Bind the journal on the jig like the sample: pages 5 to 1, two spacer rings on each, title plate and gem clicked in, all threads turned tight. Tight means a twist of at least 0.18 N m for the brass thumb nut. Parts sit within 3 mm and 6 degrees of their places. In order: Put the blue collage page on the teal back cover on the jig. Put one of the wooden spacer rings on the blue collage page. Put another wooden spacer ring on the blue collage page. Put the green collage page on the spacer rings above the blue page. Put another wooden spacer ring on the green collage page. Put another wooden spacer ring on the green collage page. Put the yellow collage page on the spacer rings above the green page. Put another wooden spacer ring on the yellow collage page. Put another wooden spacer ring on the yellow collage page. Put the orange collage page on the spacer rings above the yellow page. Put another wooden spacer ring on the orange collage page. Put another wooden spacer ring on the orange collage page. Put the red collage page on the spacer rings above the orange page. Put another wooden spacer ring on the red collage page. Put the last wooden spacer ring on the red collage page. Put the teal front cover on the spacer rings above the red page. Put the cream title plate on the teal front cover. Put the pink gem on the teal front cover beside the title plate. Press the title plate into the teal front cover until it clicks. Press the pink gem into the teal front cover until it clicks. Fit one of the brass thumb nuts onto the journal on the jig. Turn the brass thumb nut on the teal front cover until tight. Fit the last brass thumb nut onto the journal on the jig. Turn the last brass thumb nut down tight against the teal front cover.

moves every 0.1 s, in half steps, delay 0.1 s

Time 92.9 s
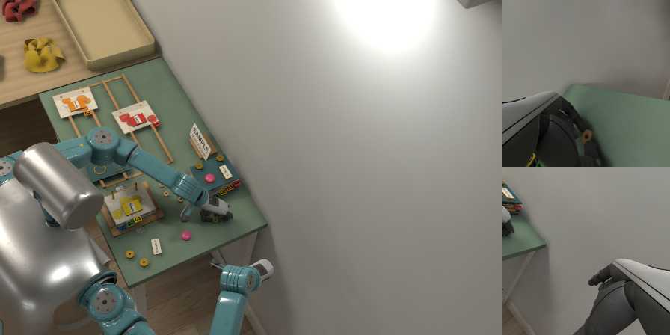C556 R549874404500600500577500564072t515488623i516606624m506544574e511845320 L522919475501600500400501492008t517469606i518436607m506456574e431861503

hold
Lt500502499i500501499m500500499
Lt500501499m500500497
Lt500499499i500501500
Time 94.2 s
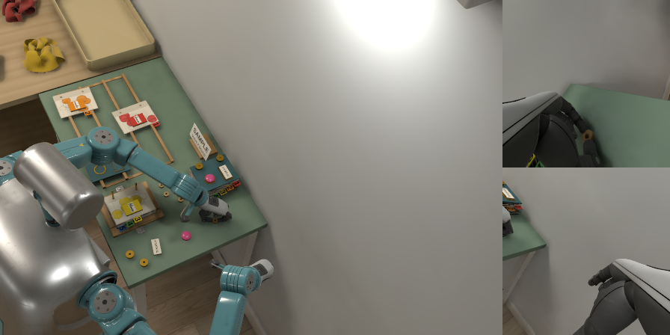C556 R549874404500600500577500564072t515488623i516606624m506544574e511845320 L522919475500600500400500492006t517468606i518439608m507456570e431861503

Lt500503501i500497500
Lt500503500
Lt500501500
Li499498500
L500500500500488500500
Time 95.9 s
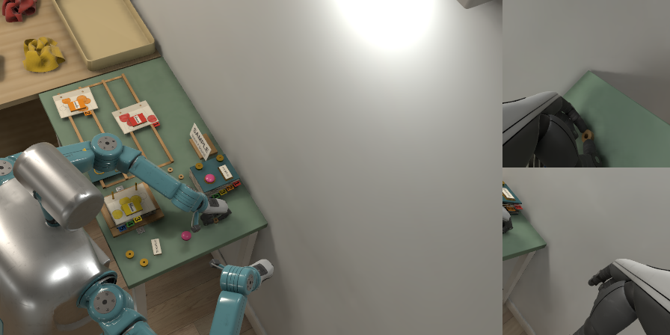C556 R549874404500600500577500564072t515488623i516606624m506544574e511845320 L522919475500600500410500456006t517468606i518438608m507456574e434862498

L498500498m500500497
Lm500500497
Lt501499500
hold
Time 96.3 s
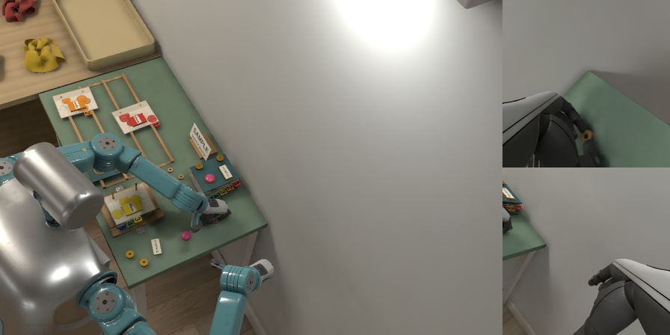C556 R549874404500600500577500564072t515488623i516606624m506544574e511845320 L522919475500600500410500456005t517468606i518439607m507456570e434862498

hold
L500490500
L500480500
L500464500
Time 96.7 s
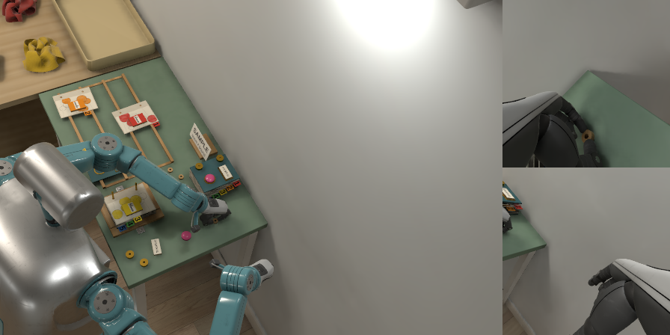C556 R549874404500600500577500564072t515488623i516606624m506544574e511845320 L521919475500600500410500457005t518468606i518439607m507456569e434862498

L502450502
L500430502
L500418500
L500424500
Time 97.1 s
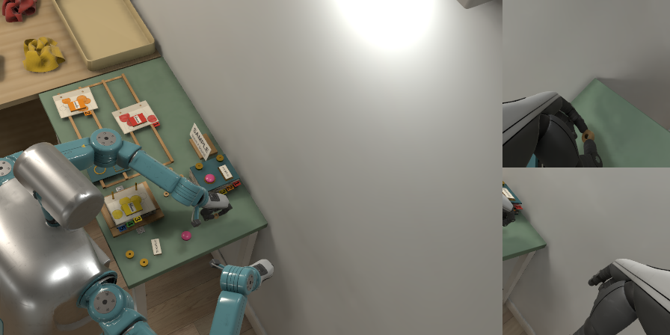C556 R549874404500600500577500564072t515488623i516606624m506544574e511845320 L522908475500600500410500457005t518468606i518439607m507456569e434857499

L500442498
L500468498
L500488500
hold
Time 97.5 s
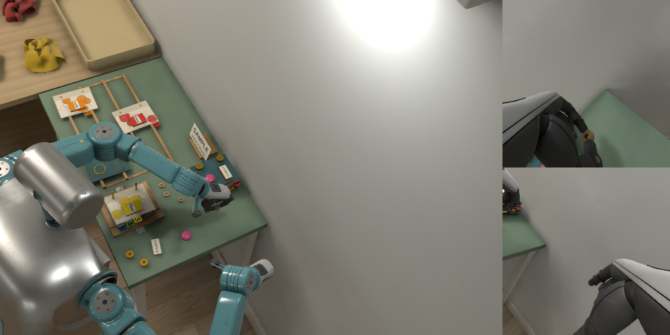C556 R549874404500600500577500564072t515488623i516606624m506544574e511845320 L522896475500600500410500457005t518468606i518439607m507456569e435851500

hold
hold
B501504500
B504515500
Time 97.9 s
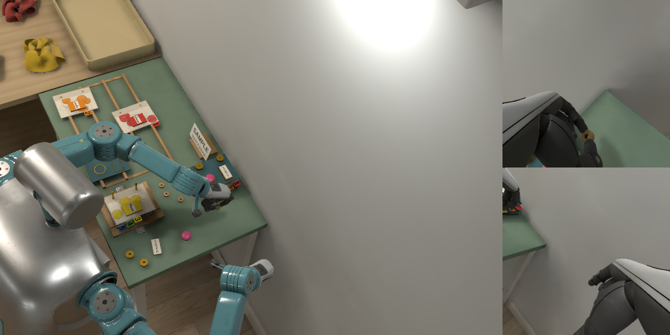C556 R549874404500600500577500564072t515488623i516606624m506544574e511845320 L521895475500600500410500457005t518468606i518439607m507456569e435851500

B509529500
B513542500
B515551501
B515553501
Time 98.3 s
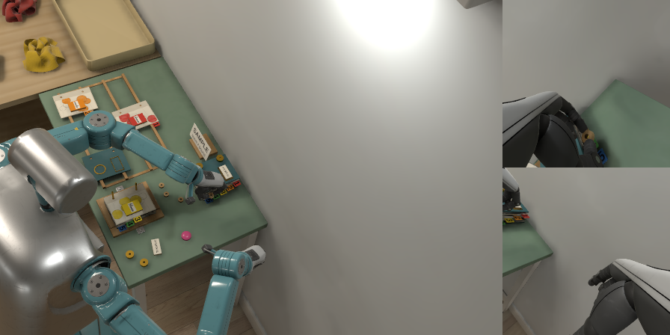C556 R543874417500600501577500564072t515488623i516606624m506544574e505845331 L515896488500600500410500457005t518468606i518439607m507456569e429851510

B514549500
B512541500
B509528500
B504513500
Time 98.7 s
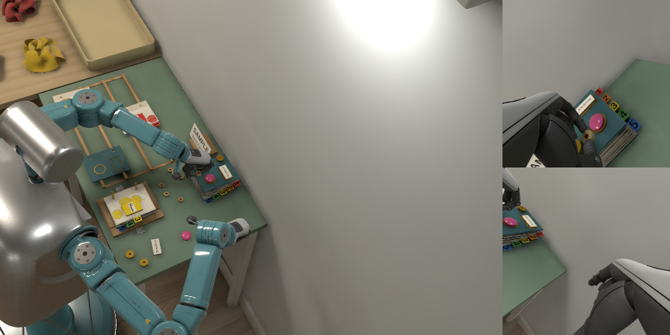C556 R532874436500600500577500564072t515488623i516606624m506544574e495845351 L504896507500600500410500457005t518468606i518439607m507456569e418851530

hold
Lt499499499
hold
hold
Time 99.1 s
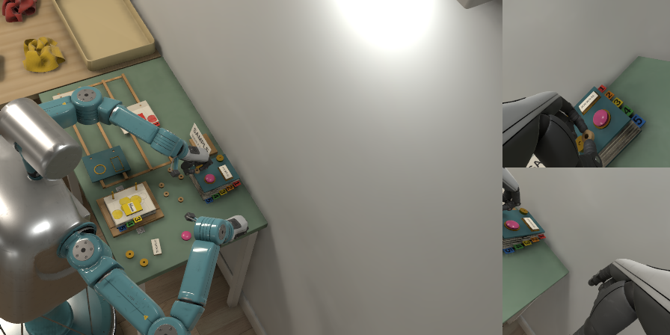C556 R532874437500600500577500564072t515488623i516606624m506544574e493845354 L504896508500600500410500457005t518468606i518439607m507456569e417851533

hold
hold
L471494492500506500500
L440488484500514500500
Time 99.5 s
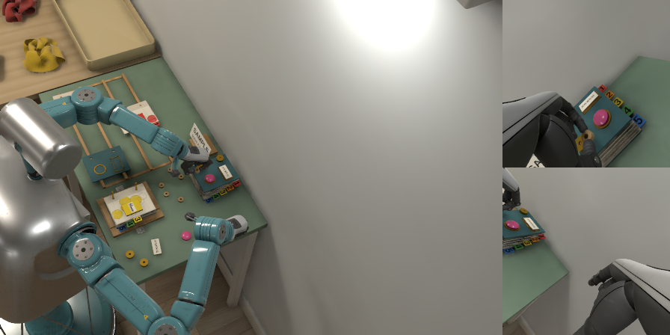C556 R532874437500600500577500564072t515488623i516606624m506544574e493845354 L503896508500600500410500457005t517468606i518439607m507456569e417851533

L416484479500518500500
L404484476500520500500
L399486473500522502500e449494554
L397486473500524502500e450490548
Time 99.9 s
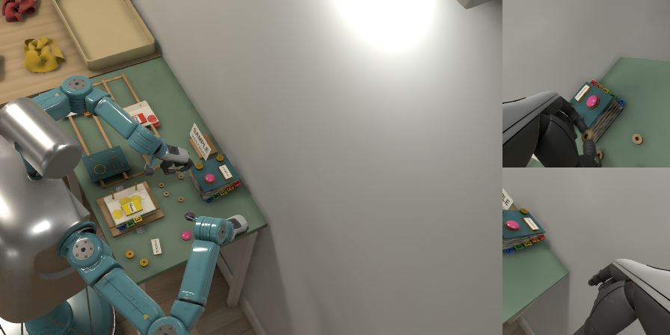C556 R532874437500600501577500564072t515488623i516606624m506544574e493845354 L485892504501600500405501469005t517468606i518439607m507456569e408851544

L397488473500522502500e450492542
L399490473500522502500
L407496474500520502500
L422504478500518502500
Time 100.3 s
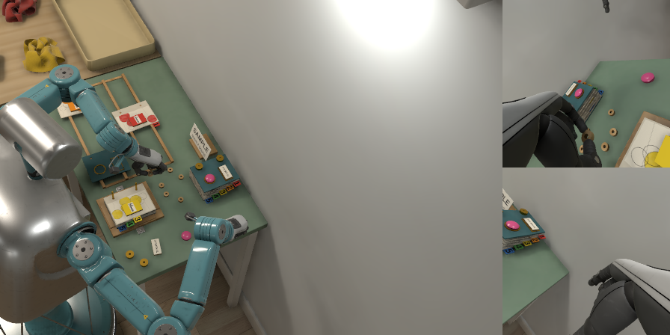C556 R532874437500600501577500564072t515488623i516606624m506544574e493845354 L464890498501600501401501485005t517468606i518439607m507456569e398850553

L451516486500512502500
L478520495
L494514499
L498506500498500502500
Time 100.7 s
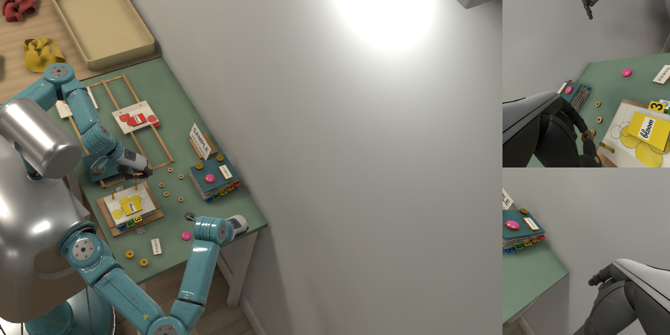C556 R532874437500600500577500564072t515488623i516606624m506544574e493845354 L456893496501600501400501492005t517468606i518439607m507456569e392852556

hold
hold
hold
L500508498
L500518498
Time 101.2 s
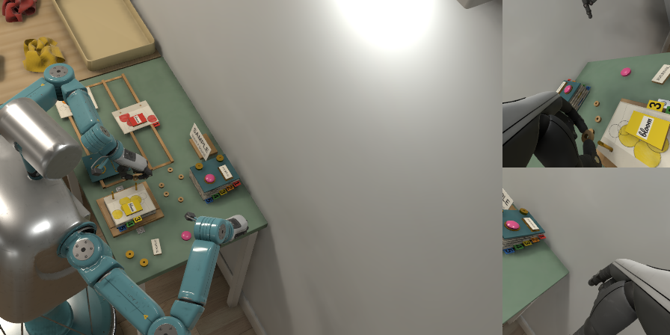C556 R532874437500600500577500564072t515488623i516606624m506544574e493845354 L455893496500600500400500492005t517468606i518439607m507456569e392852556

L500522498
L500520500502500500500
L498518500
L500514500
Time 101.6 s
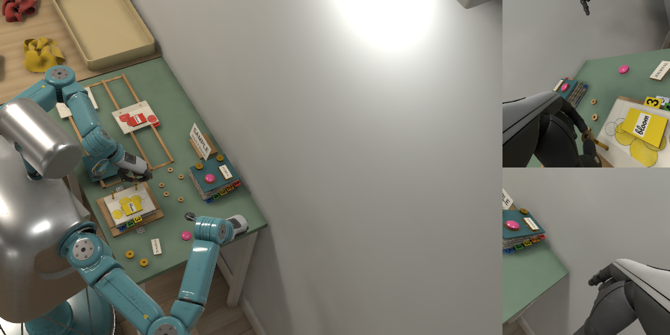C556 R532874438500600500577500564072t515488623i516606624m506544574e493845354 L455897496500600500400500492005t517468606i518439607m507456569e392855556

L500510500
L500510500
hold
hold
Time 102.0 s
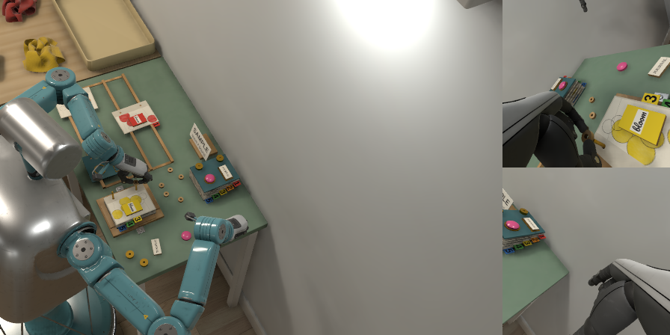C556 R532874437500600500577500564072t515488623i516606624m506544574e493845354 L455900496500600500400500492005t517468606i518439607m507456569e392856556

hold
L500516500
L500532500e494514501
L500538500e494518499
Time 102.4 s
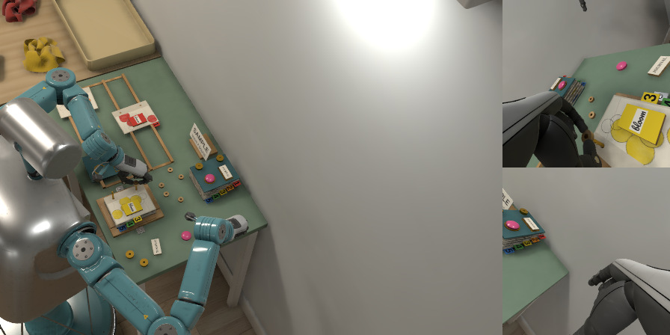C556 R532874437500600500577500564072t515488623i516606624m506544574e493845354 L455901495500600501400500492005t517468606i518439607m507456569e392857556

L500534500e496518499
L500528500e496516499
L500520500
L500510500i500501500
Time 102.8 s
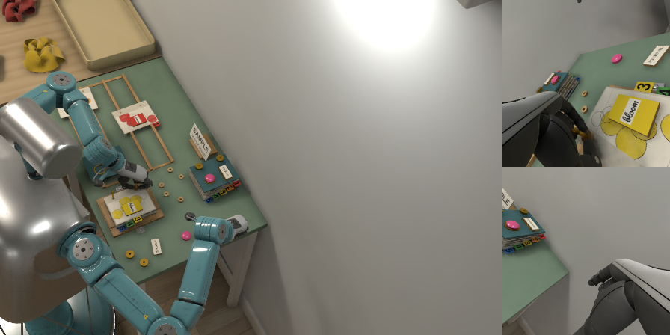C556 R532874437500600500577500564072t515488623i516606624m506544574e493845354 L455908496500600500400500492005t517468606i518439607m507456569e391861556

Lt500501500i500499500
Lt500502500
Lt500503500i500498500
Lt500503500i500497500
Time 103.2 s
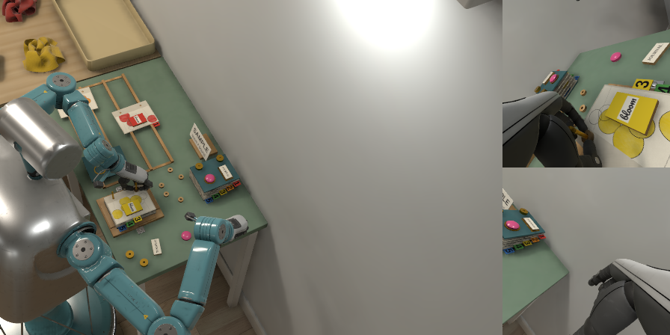C556 R532874437500600500577500564072t515488623i516606624m506544574e493845354 L455910496500600500400500492006t517469606i518438607m507456569e391862555

Lt500503500i500496500
hold
hold
hold
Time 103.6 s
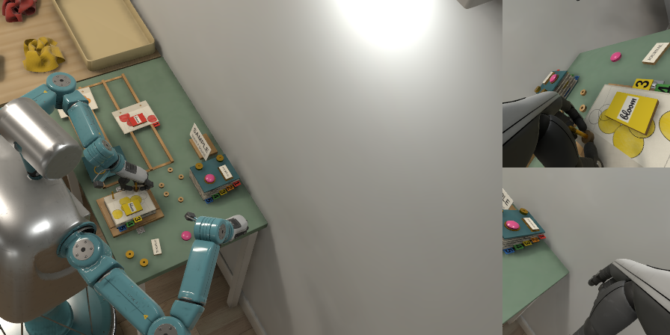C556 R532874437500600500577500564072t515488623i516606624m506544574e493845354 L455910496500600500400500492012t517472606i518434607m507456569e391862555

L500468500i499500500
L502438500500502500500
L508432503500516500500i500499500m500500502
L513448506500534500500m500500503
